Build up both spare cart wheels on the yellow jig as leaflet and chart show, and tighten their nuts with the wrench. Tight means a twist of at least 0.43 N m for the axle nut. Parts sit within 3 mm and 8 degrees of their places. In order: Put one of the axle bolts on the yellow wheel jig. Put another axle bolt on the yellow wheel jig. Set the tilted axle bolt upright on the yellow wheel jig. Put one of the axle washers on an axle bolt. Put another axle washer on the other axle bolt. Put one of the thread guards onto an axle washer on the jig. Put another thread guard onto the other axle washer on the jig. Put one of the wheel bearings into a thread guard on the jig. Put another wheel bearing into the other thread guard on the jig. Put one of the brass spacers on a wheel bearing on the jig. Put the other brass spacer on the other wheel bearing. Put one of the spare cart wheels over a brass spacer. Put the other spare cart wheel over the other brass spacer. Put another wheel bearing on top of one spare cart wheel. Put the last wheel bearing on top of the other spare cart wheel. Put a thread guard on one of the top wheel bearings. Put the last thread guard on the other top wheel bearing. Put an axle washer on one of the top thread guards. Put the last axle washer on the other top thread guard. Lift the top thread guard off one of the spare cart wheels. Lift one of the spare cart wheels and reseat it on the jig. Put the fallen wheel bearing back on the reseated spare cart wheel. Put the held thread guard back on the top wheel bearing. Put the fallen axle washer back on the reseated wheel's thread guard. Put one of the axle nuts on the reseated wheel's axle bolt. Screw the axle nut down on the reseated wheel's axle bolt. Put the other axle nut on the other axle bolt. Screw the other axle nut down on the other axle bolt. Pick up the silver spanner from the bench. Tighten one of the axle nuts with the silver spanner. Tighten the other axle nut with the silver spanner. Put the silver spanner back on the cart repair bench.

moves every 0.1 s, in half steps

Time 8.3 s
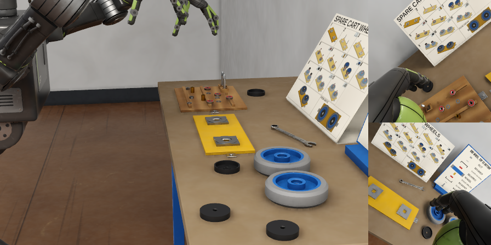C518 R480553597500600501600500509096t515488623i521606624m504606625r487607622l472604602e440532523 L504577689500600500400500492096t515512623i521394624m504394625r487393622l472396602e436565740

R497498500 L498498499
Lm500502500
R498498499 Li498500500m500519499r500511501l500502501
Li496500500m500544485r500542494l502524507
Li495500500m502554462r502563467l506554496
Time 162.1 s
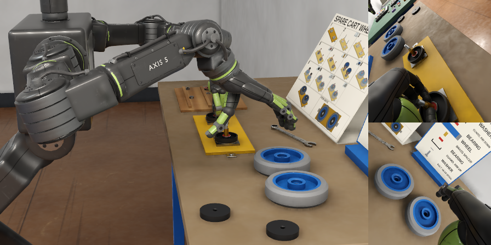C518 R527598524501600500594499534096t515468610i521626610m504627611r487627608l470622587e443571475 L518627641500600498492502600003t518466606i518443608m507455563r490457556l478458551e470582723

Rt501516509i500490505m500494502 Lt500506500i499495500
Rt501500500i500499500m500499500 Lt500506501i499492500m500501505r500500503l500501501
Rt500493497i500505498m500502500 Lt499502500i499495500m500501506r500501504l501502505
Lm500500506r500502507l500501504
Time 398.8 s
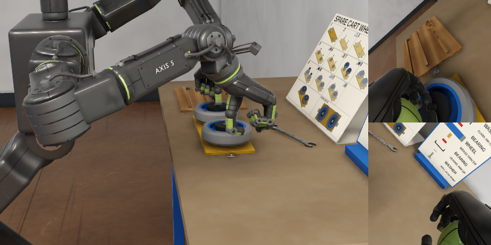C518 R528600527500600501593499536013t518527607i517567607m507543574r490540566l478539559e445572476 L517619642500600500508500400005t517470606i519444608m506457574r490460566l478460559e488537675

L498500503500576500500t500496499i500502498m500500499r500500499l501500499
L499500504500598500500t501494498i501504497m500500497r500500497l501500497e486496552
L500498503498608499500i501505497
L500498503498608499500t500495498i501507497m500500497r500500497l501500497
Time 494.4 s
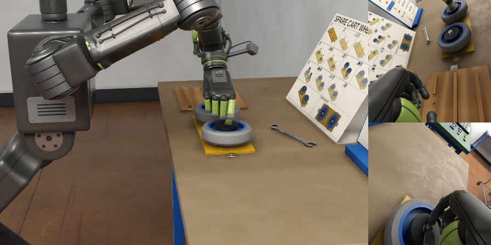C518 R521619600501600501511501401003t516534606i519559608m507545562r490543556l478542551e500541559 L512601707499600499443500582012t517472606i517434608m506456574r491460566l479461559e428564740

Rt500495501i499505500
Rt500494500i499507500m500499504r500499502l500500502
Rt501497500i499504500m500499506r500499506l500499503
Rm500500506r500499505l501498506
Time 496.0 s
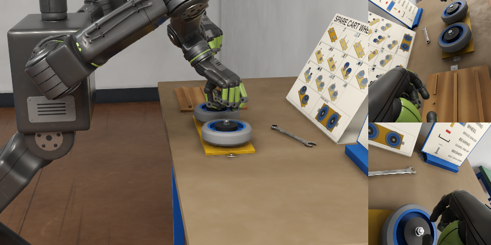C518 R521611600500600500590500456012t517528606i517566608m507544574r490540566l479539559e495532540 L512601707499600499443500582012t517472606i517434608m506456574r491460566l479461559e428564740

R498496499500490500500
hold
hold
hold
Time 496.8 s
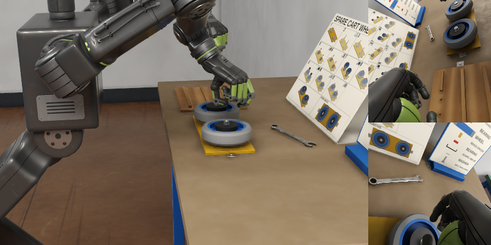C518 R528610605501600501592499460012t517528606i517566608m507544574r490540566l479539559e501532544 L519600712500600500443500582012t517472606i517434608m506456574r491460566l479461559e434564745

B545528500
B545528500
B541525500
B532520500
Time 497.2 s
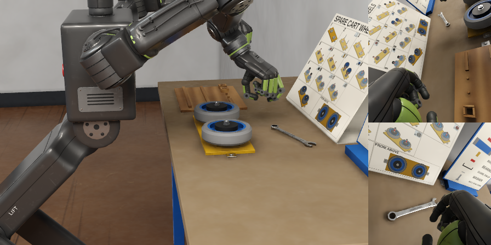C518 R547611620500600500592500460012t517528606i517566608m507544574r490540566l479539559e519532557 L539602727499600499443500582012t517472606i517434608m506456574r491460566l479461559e452564758

B520513500
hold
hold
hold
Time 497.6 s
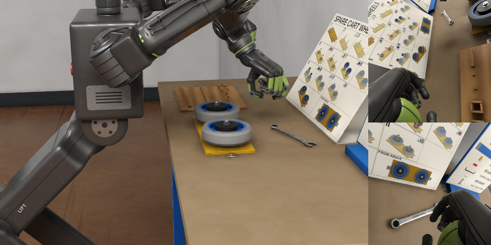C518 R549610621501600500592500460012t517528606i517566608m507544574r490540566l479539559e524532560 L540601728500600500443500582012t517472606i517434608m506456574r491460566l479461559e456564762

hold
hold
hold
hold
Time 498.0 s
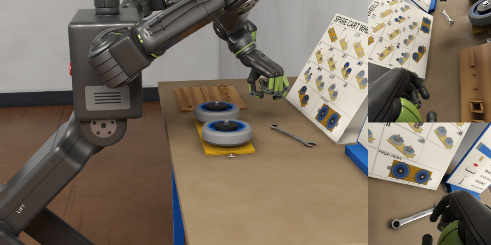C518 R550610622500600500592500460012t517528606i517566608m507544574r490540566l479539559e524532561 L541602729499600499443500582012t517472606i517434608m506456574r491460566l479461559e456564762

hold
hold
hold
R502498497500480500500t500498500i500502500
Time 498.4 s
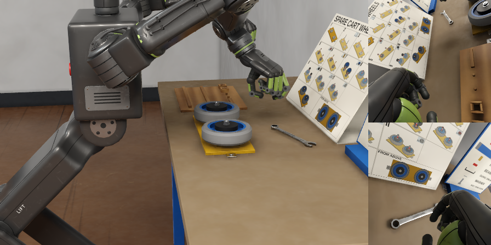C518 R549610622500600500592500462012t517528606i517566608m507544574r490540566l479539559e524532561 L541601729500600499443500582012t517472606i517434608m506456574r491460566l479461559e456564762

R505498496500456500500
R506500492500440500500
R506498489501432498500e483516427
R507498490501428498500e479520424
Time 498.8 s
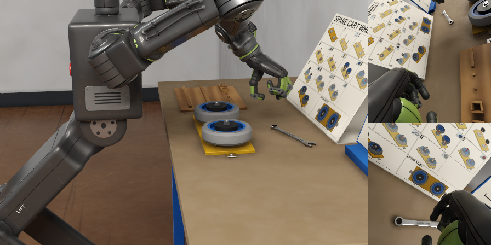C518 R551610620500600500600499507015t517526606i517568608m507544574r490540566l479539559e522535548 L541601729499600499443500582012t517472606i517434608m506456574r491460566l479461559e456564762

R507498490500428500500e479526424
R509498492500428500500e479528432
R510498490500428500500e479528442
R507500490500428500500e482528451
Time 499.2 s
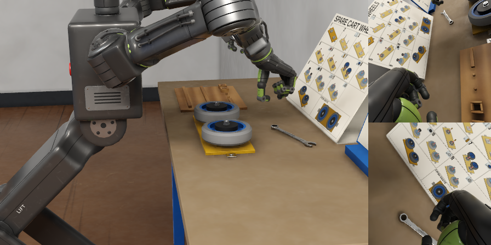C518 R553610619500600500581500558015t517526606i517568608m507544574r490540566l479539559e517541533 L541601729499600499443500582012t517472606i517434608m506456574r491460566l479461559e456564762

R507500490500430500500e488528463
R507498490501432498500
R508496493501432498500e505554476
R509498492501430498500e514564485
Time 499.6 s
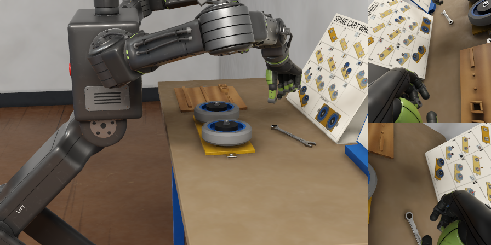C518 R556610618500600501542499591015t517526606i517568608m507544574r490540566l479539559e516549527 L541601729499600499443500582012t517472606i517434608m506456574r491460566l479461559e456564762

R508500489500428500500e518560496
R507500490500426500500e523550510
R506500492502426501500e529542524
R506498492502426501500e534534538
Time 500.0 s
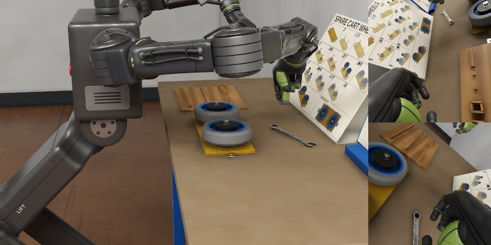C518 R558610616499600501489499599015t517526606i517568608m507544574r490540566l479539559e521560529 L541601729500600499443500582012t517472606i517434608m506456574r491460566l479461559e456564762

R509498492502426501500e535530547
R509500492503426502500e535522554
R508500493503426502500e536514565
R508498493502426501500e536514572
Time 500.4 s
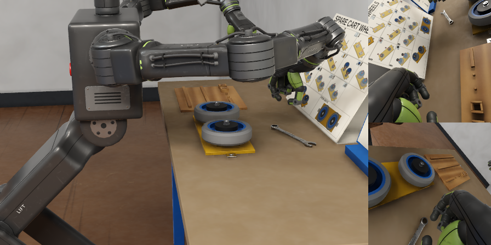C518 R560610615497600503438496578015t517526606i517568608m507544574r490540566l479539559e529565540 L541601729499600499443500582012t517472606i517434608m506456574r491460566l479461559e456564762

R507500490500428503500e532506577
R507500490500426503500e527496580
R507498490500428503500e521496578
R507498490500434503500e518498576
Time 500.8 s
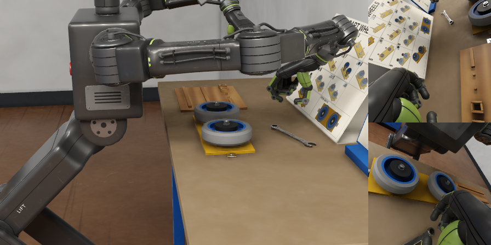C518 R562610613494600501406494535015t517526606i517568608m507544574r490540566l479539559e534566556 L541601729500600499443500582012t517472606i517434608m506456574r491460566l479461559e456564762

R506500492500440503500e511494568
R505500494500444503500e503470565
R505500494502444501500e497436573
R505502494502444501500e490430580
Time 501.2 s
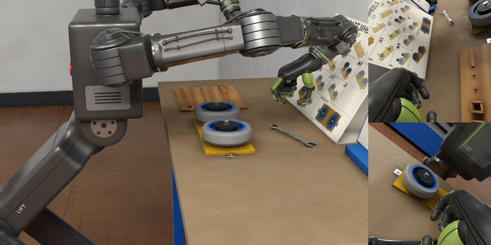C518 R563611612492600499401492492015t517526606i517568608m507544574r490540566l479539559e535559571 L541601729499600500443500582012t517472606i517434608m506456574r491460566l479461559e456564762

R508514493502444501500e489458574
R507546490502444501500e500506553
R504568491500454503500e505540526
R502568494500474503500e507552510
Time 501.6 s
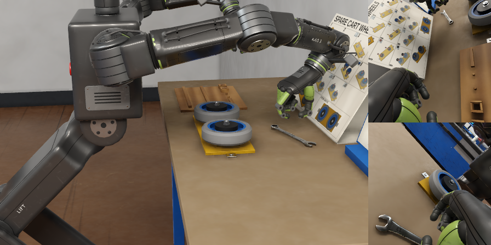C518 R565622611491600496410490457015t517526606i517568608m507544574r490540566l479539559e535558582 L541601729499600499443500582012t517472606i517434608m506456574r491460566l479461559e456564762

R500548497500490500500e506544499
R498520499
hold
R497498498501500498500
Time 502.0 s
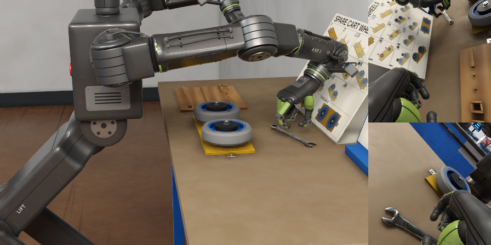C518 R565626611491600496411491455015t517526606i517568608m507544574r490540566l479539559e536563582 L541601729499600499443500582012t517472606i517434608m506456574r491460566l479461559e456564762

hold
hold
R500512497
R498524499
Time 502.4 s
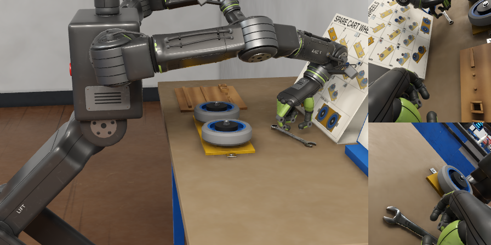C518 R565628611492600497411491455015t517526606i517568608m507544574r490540566l479539559e536564581 L541601729499600499443500582012t517472606i517434608m506456574r491460566l479461559e456564762

R497526500
R498518499
R498514499
R498510499
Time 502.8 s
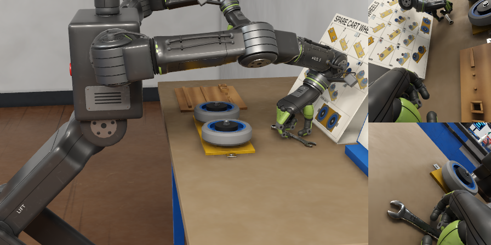C518 R565633611492600497411491455015t517526606i517568608m507544574r490540566l479539559e536567582 L541601729499600499443500582012t517472606i517434608m506456574r491460566l479461559e456564762

hold
hold
R497500498
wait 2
Rt500505501i500495500
hold
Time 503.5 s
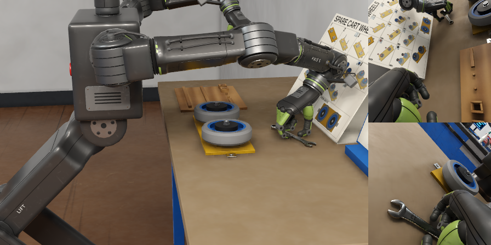C518 R565633611492600497411491455011t517528606i517565608m507544574r490540566l479539559e536567582 L541601729499600499443500582012t517472606i517434608m506456574r491460566l479461559e456564762

Rt500504500i500495500
R498502496i501495500
Ri501495500
Rt501502501i501495500
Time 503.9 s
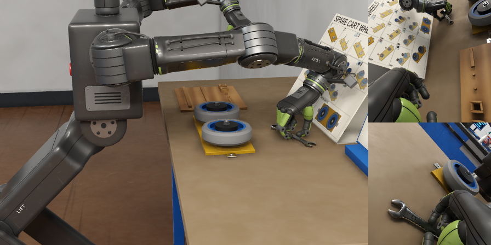C518 R565633611492600497411491455005t517531606i518559608m507544574r490540566l479539559e536568582 L541601729499600499443500582012t517472606i517434608m506456574r491460566l479461559e456564762

Rt501503501i501495500
Rt500504501i500495500
Rt501500499i500498498
Rt501502498i501497497m500500497r500500497l500501498
Ri501497497l501500497
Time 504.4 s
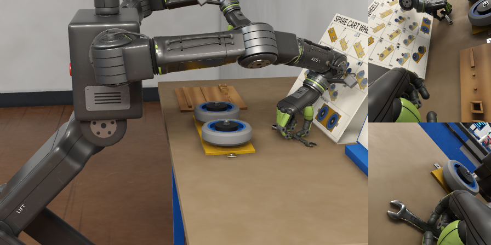C518 R565633611492600497411491455003t518533606i519557608m507544573r490541565l479539559e536568582 L541601729499600499443500582012t517472606i517434608m506456574r491460566l479461559e456564762

Rt500504499i500496498m500500497r500500497l501500497
Rm500500497r500500497l501500498
Rm500500497r500500497l500500498
hold
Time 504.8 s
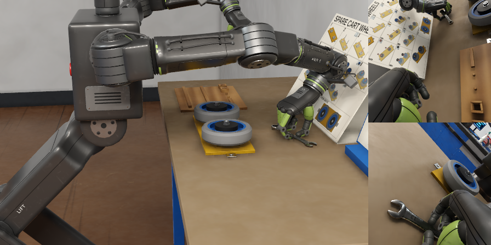C518 R565633611492600497411491455002t517534606i518557608m507544569r490540561l479539555e536568582 L541601729499600499443500582012t517472606i517434608m506456574r491460566l479461559e456564762

R498496499t500502499i501495498m500500497r500500497l500500498
R498488499
R497480498
R497476498m500501498r499501499l500501499
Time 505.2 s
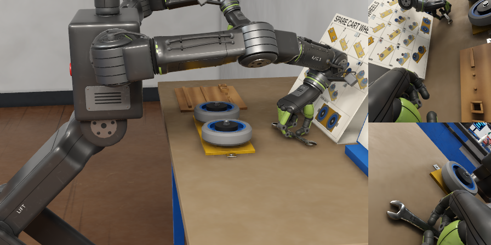C518 R565631611492600496411491455002t517534606i518557608m507544566r490540559l479539553e536567582 L541601729499600499443500582012t517472606i517434608m506456574r491460566l479461559e456564762

R498478499
R498478499
R497482498r500502499l500501499
R497490498
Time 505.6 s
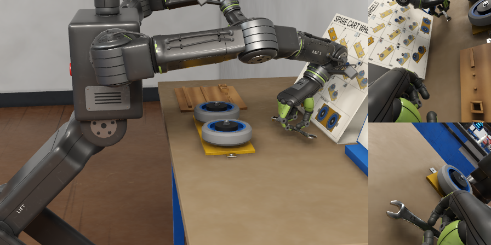C518 R565627611492600497411491455002t517534606i518557608m507545565r490542558l478541553e536564581 L541601729499600499443500582012t517472606i517434608m506456574r491460566l479461559e456564762

hold
hold
R498478499e499482512
R498456499e492458514
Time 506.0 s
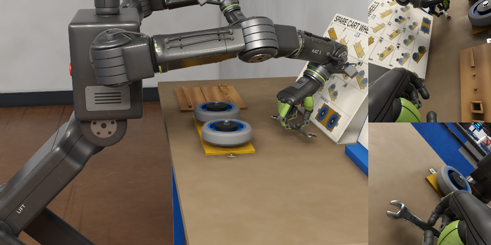C518 R565626611492600496411491455002t517534606i518557608m507545565r490543557l478541552e536563582 L541601729499600499443500582012t517472606i517434608m506456574r491460566l479461559e456564762

R497438498e490444517
R497432498e484440525
R497440498e483446530
R498456496e484460528
